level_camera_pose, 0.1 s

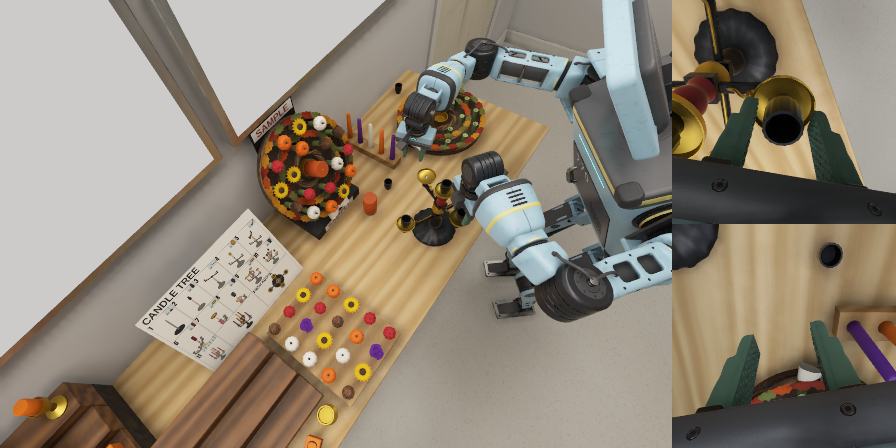R 158 935 732, 0 100 -1, -91 1 41, 44. L 263 882 474, 0 100 -1, 25 -1 -97, 43. Base. Camera 1113, -9 88 46, 99 11 0
R540734433500600499409501541044 L566720369500600499525499403043 B500500500

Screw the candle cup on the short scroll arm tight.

L566720369500600499534499406043
